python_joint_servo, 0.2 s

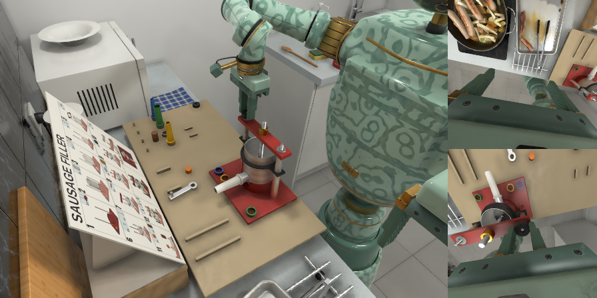R joints 114 51 -96 122 -111 112 34, 375 -204 279, 1 0 -100, 0 -100 0, 28. L joints 136 46 -115 81 162 -127 77, 477 325 412, 0 0 -100, 0 -100 0, 110. Torso joints 417. Base. Camera 741 336 730, -35 -65 -67, -88 48 -1
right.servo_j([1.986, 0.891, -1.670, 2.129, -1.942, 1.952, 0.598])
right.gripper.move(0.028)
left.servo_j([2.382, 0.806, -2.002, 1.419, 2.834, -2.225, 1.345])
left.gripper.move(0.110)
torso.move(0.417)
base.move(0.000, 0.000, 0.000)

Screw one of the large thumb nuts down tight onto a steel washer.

right.servo_j([1.967, 0.896, -1.649, 2.128, -1.949, 1.967, 1.086])
right.gripper.move(0.000)
left.servo_j([2.385, 0.804, -2.003, 1.418, 2.838, -2.228, 1.347])
torso.move(0.416)
